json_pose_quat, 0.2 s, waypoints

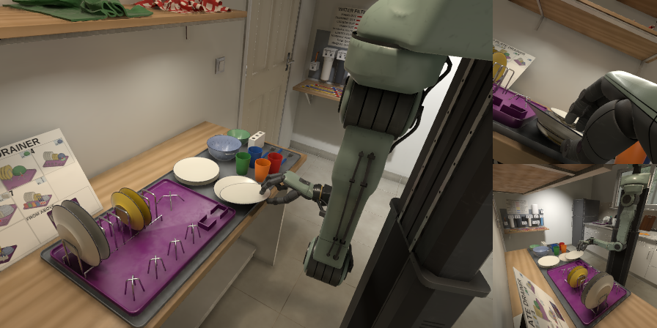R 250 -348 64, 77 -1 -64, 62 -26 74, 23, tips 19 35 148, 31 77 150, 8 77 150, -13 48 79. Base. Camera 243 544 726, 9 -85 -52, -98 -16 9
{"arm": {"position": [0.250, -0.348, 0.064], "rotation": [0.263, 0.721, 0.549, 0.332], "gripper": 0.023, "thumb": [0.019, 0.035, 0.148], "index": [0.031, 0.077, 0.150], "middle": [0.008, 0.077, 0.150], "ring": [-0.013, 0.048, 0.079]}, "base": [0.000, 0.000, 0.000]}

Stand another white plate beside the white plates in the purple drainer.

{"arm": {"position": [0.251, -0.347, 0.062], "rotation": [0.263, 0.721, 0.549, 0.331], "gripper": 0.024, "thumb": [0.019, 0.035, 0.149], "index": [0.031, 0.078, 0.150], "middle": [0.008, 0.078, 0.150]}}
